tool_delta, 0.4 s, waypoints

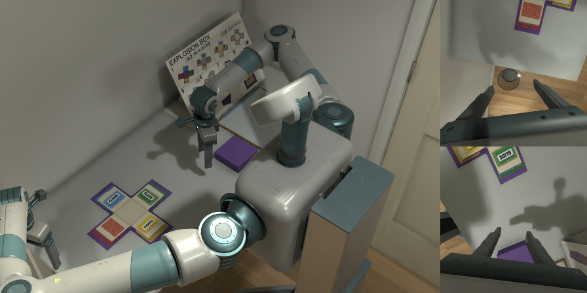R -55 1353 1225, -1 100 0, -29 -1 96, 70. L -519 1311 799, 0 100 0, 94 0 -34, 110. Base. Camera 1431, 0 73 68, 100 0 0

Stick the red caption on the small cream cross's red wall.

R337543499500499550500 L500500500500500500500 B500500500
